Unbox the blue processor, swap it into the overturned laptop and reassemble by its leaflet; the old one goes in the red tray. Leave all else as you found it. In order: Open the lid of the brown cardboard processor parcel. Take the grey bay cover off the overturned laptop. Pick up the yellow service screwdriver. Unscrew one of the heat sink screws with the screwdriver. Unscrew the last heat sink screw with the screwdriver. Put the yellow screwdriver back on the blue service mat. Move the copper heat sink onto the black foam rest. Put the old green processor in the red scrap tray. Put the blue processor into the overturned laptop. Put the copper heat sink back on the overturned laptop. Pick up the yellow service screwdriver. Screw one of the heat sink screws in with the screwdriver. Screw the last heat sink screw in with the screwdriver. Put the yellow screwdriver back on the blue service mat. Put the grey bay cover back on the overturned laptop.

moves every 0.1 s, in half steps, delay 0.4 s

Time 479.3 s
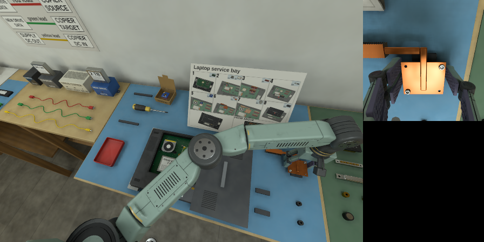C557 R597671303500600500596500472067e507619298

hold
hold
R500494500
R500488500
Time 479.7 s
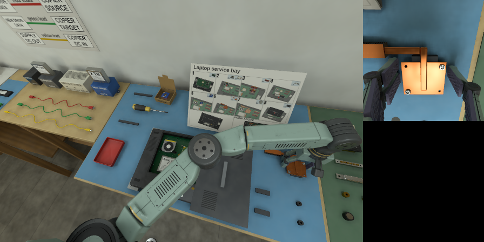C557 R597673303500600500596500472076e507619298

R502474499
R497464499500500500465
R485456501501494502500
R468454507501486502500
R436466511503474501500
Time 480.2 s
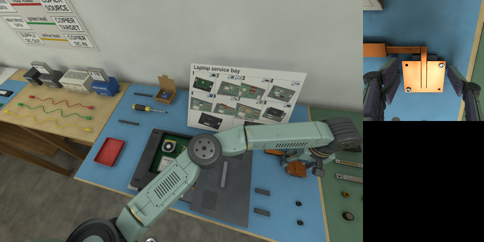C557 R597670303500600500596500472076e507618298

R407484517503464501500
R392494518501458502500
R392496518501456504500
R394496518501456504500
